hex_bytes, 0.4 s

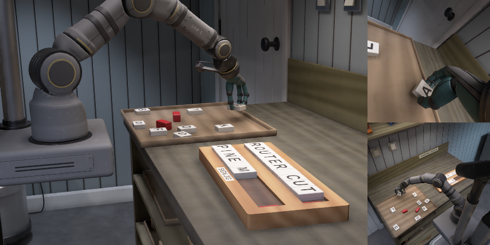R 154 316 1575, 0 100 0, 66 0 75, 29, tips 13 18 104, 18 59 105, 3 60 105. Base. Camera 369, -1 23 97, 100 3 0

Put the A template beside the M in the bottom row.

4E54A175A7FA7FBC1FD19800800800800800800800800800800800800
